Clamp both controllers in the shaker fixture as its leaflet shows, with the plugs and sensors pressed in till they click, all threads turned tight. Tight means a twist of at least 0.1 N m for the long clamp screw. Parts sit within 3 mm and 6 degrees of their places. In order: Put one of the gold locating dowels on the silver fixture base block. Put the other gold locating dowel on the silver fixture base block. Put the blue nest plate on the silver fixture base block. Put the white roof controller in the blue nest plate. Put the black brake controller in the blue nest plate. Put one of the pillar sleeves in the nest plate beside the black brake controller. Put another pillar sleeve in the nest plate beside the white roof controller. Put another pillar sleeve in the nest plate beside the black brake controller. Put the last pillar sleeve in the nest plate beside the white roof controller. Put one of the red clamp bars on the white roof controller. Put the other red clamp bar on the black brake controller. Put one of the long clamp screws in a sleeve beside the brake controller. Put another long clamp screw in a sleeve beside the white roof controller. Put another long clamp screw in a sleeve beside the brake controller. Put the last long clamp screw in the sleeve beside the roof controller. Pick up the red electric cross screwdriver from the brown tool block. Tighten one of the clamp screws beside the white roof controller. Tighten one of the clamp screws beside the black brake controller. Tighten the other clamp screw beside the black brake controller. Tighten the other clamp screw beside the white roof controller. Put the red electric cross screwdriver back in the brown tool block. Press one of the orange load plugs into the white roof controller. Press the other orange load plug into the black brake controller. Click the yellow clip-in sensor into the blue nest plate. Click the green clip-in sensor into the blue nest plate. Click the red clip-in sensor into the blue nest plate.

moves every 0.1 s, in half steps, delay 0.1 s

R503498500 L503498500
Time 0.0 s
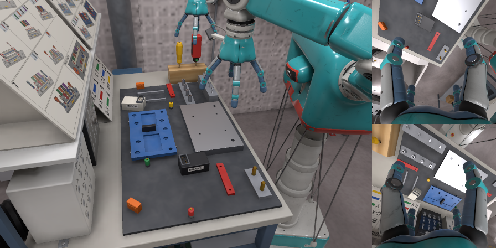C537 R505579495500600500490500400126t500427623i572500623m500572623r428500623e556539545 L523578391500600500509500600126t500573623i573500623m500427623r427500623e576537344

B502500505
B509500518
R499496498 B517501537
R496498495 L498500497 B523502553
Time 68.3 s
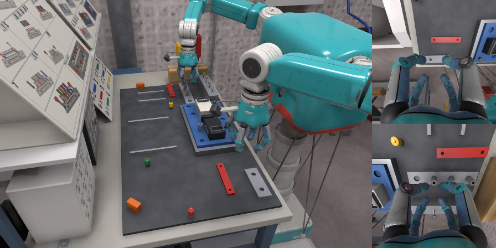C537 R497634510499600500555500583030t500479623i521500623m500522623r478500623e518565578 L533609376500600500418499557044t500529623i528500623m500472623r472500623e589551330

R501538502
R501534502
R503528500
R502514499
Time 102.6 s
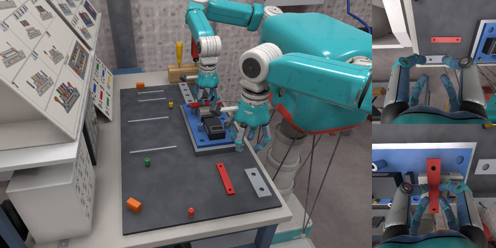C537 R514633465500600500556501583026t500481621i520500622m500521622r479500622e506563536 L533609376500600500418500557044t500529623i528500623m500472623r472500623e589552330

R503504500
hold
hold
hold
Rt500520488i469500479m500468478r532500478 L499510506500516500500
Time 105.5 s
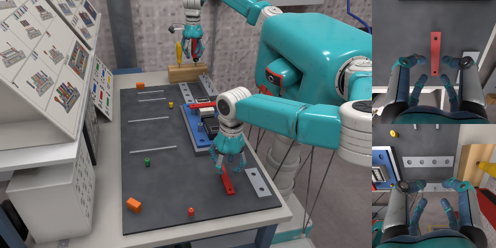C537 R502608525499600499556501583045t500471623i529500623m500529623r471500623e533553591 L525640387500600500556500583044t500529623i528500623m500472623r472500623e570566335

hold
hold
Rt500505500i496500500m500496500r505500500 L503516500500502500500
Rt500511500i488500500m500488500r512500500 L506534501
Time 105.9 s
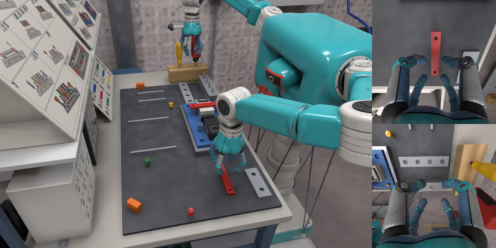C537 R501607527499600499556501583045t500471623i529500623m500529623r471500623e535553593 L525640387500600500556500583044t500529623i528500623m500472623r472500623e570566334

Rt500510496i486500495m500486495r514500495 L506540501500502500500
Rt500503500i497500500m500497500r503500500 L504538499
Rt500502499i497500499m500497499r503500499 L504534499
Rt500514493i481500490m500481490r519500490 L502526499
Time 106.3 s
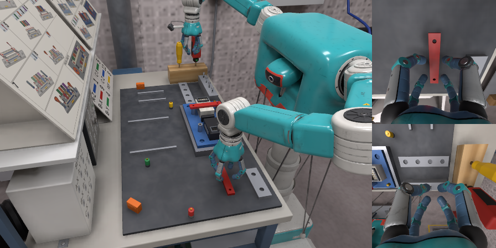C537 R501607527499600500556501583023t500481621i518500621m500518621r482500621e535553592 L526648387500600500557500582044t500529623i528500623m500472623r472500623e569571335

Rt500501501i499500501m500499501r501500501 L500514500
Rt500505498i491500496m500491496r509500496
Rt500513492i481500487m500481487r519500487
Rt500501500i498500500m500498500r502500500
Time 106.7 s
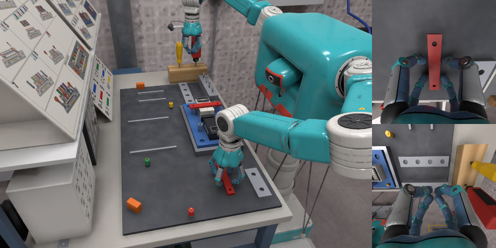C537 R501607527499600500556501583011t500487620i511500619m500511619r490500619e535553592 L526652387500600500557500582044t500529623i528500623m500472623r472500623e569573335

Rt500492504i510500505m500509505r490500505 Lt500496500i496500500m500504500r504500500
Rt500491505i511500506m500510506r489500506 Li495500500r505500500
Lt500496500i495500500m500505500r505500500
Ri504500502r496500502 Lt500496500i495500500m500505500r505500500
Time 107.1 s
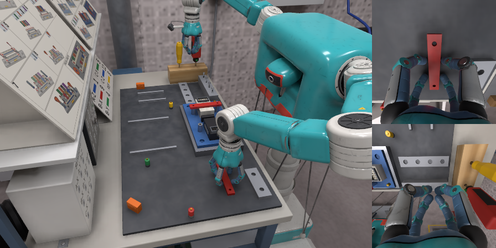C537 R501607527499600500556501583016t500484622i513500621m500513621r487500621e535553592 L526652387500600500557500582039t500526623i526500623m500474623r474500623e569573335

Lt500495498i492500497m500508497r509500497
Lt500485493i478500489m500522489r522500489
Lt500477487i468500479m500532480r533500479
hold
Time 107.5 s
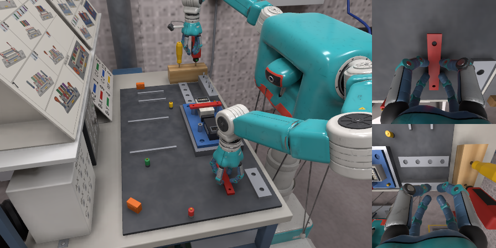C537 R501607527499600500556501583021t500483623i517500623m500517623r483500623e535553592 L526652387500600500557500582031t500522622i521500622m500478622r478500623e569573335

L503494500m500530481r531500480
L503474500i469500480m500531480r532500479
L501452502t500480489i466500476m500534476r535500475
L501428504t500478487i465500475m500535475r535500474
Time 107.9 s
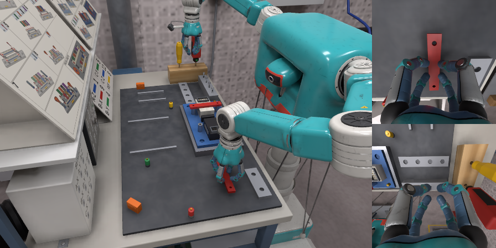C537 R501607527499600500556501583021t500483623i517500623m500517623r483500623e535553592 L526649387500600500557500582027t500519620i521500622m500479622r479500622e569572334

L503414508500498500500t500477486i464500472m500536473r537500472
L501422522500484500500t500475483i461500468m500538469r539500468e499460508
L498444538500468500500i462500469r539500469e480470520
L495466554500452500500t500475484m500538470e464482529
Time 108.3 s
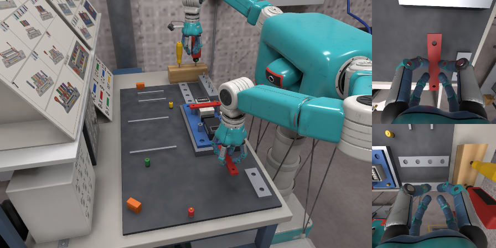C537 R501607527499600500556501583021t500483623i517500623m500517623r483500623e535553592 L526634390499600500553500585026t500519620i520500622m500479622r479500622e571564335

L492484560500442500500
L494492564500438500500
L495494568500438500500
L494496569500438500500
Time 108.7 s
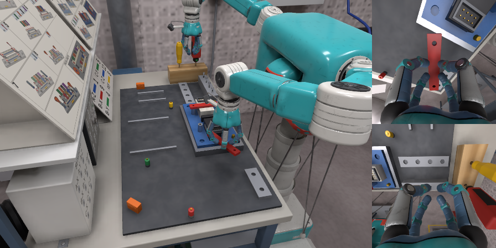C537 R501607527499600500556501583021t500483623i517500623m500517623r483500623e535553592 L524630404500600500508500600026t500519620i520500622m500479622r479500622e562561342

L494496569500438500500t500476484i463500470m500537471r538500470
L494496569500438500500
L494494569501438502500e460490554
L494494569501438502500e462488560
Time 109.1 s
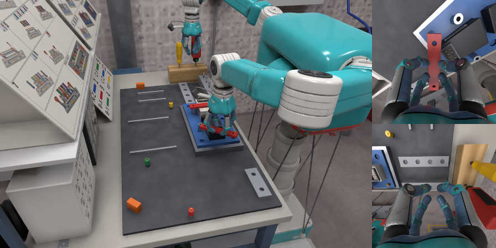C537 R501607527499600500556501583021t500483623i517500623m500517623r483500623e535553592 L523630417500600499468501595026t500519620i520500622m500479622r479500622e551561353

L495494568500438500500
L496496565500440500500
L495498558501446502500
L497510540501464502500
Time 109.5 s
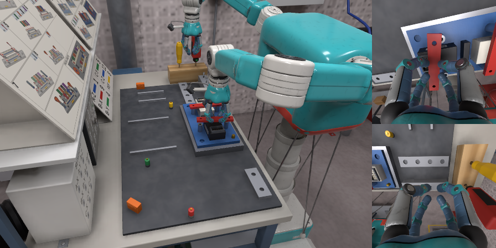C537 R501607527499600500556501583021t500483623i517500623m500517623r483500623e535553592 L521629432500600500428500570026t500519620i520500622m500479622r479500622e543559366

L500520520501482502500
L502516506
hold
hold
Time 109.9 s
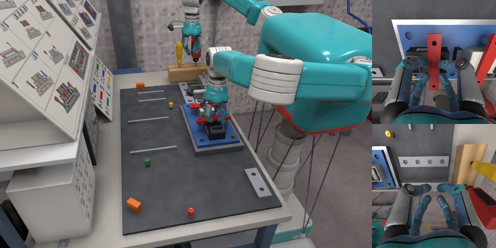C537 R501607527499600500556501583021t500483623i517500623m500517623r483500623e535553592 L520633438499600500417499556026t500519620i520500622m500479622r479500622e540561371

hold
L502500499
L503502500501500502500
L504504502501498504500
L504506502
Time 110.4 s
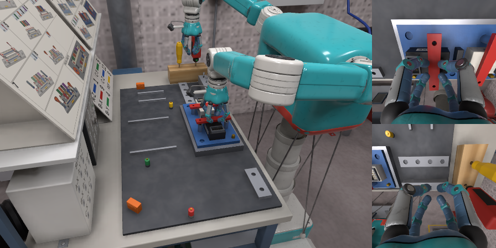C537 R501607527499600500556501583021t500483623i517500623m500517623r483500623e535553592 L520633438499600501417499556026t500519620i520500622m500479622r479500622e540561371

L503506500500500503500
L503506500
L503506500
L503504500
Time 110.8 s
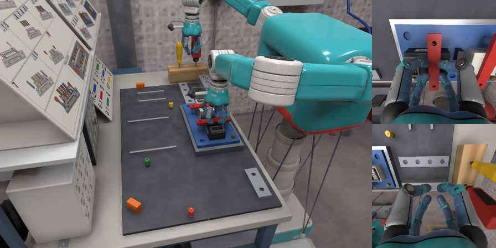C537 R501607527499600500556501583021t500483623i517500623m500517623r483500623e535553592 L521635438497600501417497555026t500519620i520500622m500479622r479500622e540562371

hold
L502500499i462500469m500538470r538500469
hold
hold
L500498500
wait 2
L503498500
hold
L500498500
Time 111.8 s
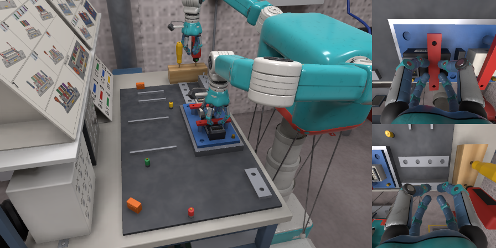C537 R501607527499600500556501583021t500483623i517500623m500517623r483500623e535553592 L521636438497600501417497555026t500519620i520500622m500479622r479500622e540562371

hold
hold
hold
R515508487
R529522472 Lt500481489i469500478m500531479r532500478
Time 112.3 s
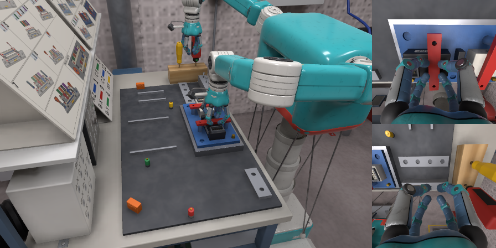C537 R502607527499600500557501582021t500483623i517500623m500517623r483500623e535553592 L520636438497600501417497555026t500519620i520500622m500479622r479500622e540562371

R541532458 Lt500496498i487500494m500513494r513500494
R549540449 Lt500508503i505500501m500495501r495500501
R553544444 Lt500510503i509500501m500492501r492500501
R555546443 Lt500511503i510500501m500491501r491500501
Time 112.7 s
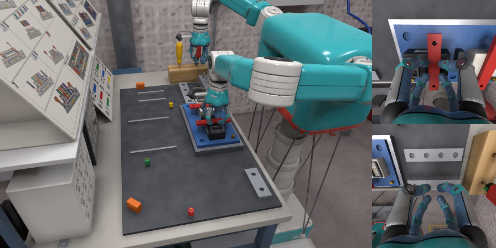C537 R511616517499600500556501583021t500483623i517500623m500517623r483500623e530555589 L520636438496600501417497555031t500521621i522500622m500477622r477500623e540562371

R553544444500498500500 L503498500t500508502i508500501m500493501r493500501
R549540449e458512449 L504492499t500502500i502500500m500497500r498500500
R539530459 L503474498t500499500m500500501
R529520472 L504456492m500501500
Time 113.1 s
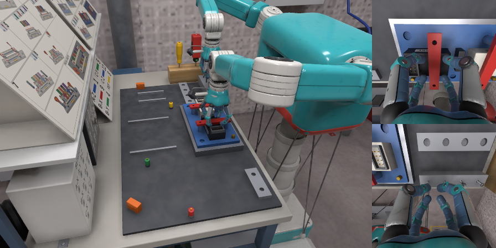C537 R522626505499600500556500583021t500483623i517500623m500517623r483500623e520558578 L521635438497600501417497555047t500530623i530500623m500470623r470500623e540562371

R517510485 L508452464i499500500r501500500
L515458432
L519464414500500497500
L520468411
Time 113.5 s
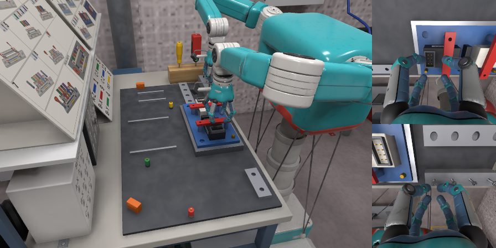C537 R524628502499600500556501583021t500483623i517500623m500517623r483500623e516560573 L523626428497600501417497555045t500529623i529500623m500471623r471500623e546557363

R501498502 L518468413
L518468413499500498500
L520470411e569484445
L520470411499500498500
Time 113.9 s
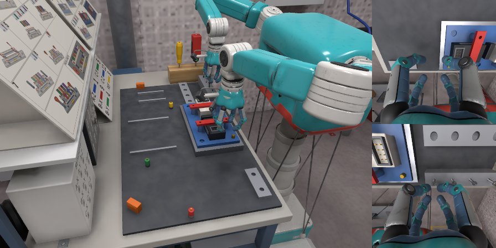C537 R524628502500600500556501583021t500483623i517500623m500517623r483500623e517560573 L526620411498600501417498555045t500529623i529500623m500471623r471500623e559554347

L521468413
L518468413499500498500
L517470415
L518472423
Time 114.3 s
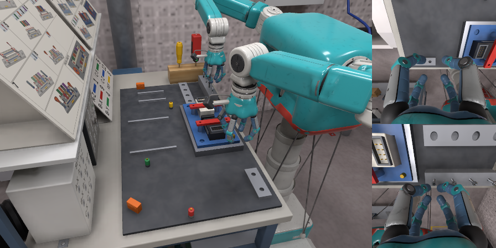C537 R524628502499600500556501583021t500483623i517500623m500517623r483500623e517560573 L530613388499600500417499555045t500529623i529500623m500471623r471500623e576552335

L515476439500500497500
L510482456
L503490478
hold
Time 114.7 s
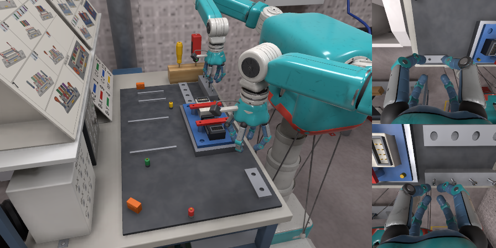C537 R525628502499600500556501583021t500483623i517500623m500517623r483500623e517560573 L533609377500600501417500555045t500529623i529500623m500471623r471500623e588552330

hold
R501516502
R500534500
R500540500
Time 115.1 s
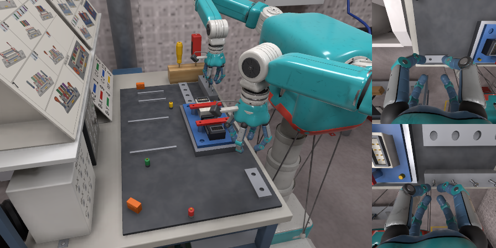C537 R524631503499600500556500583021t500483623i517500623m500517623r483500623e516561573 L533609376500600500417500555045t500529623i529500623m500471623r471500623e589552330

R502536499
R503532500
R503528500
R503516500
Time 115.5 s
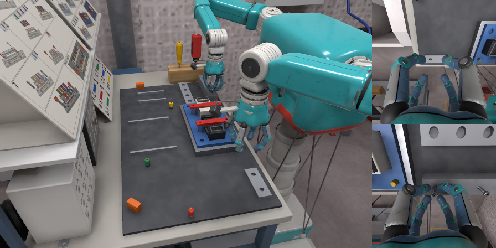C537 R524639503499600500556500583021t500483623i517500623m500517623r483500623e514566572 L533609376500600500417500555045t500529623i529500623m500471623r471500623e589552330

hold
R500498500
hold
Rt500504500i497500500m500496500r504500500
Ri496500500m500495500
Rt500504500i496500500m500495500r505500500
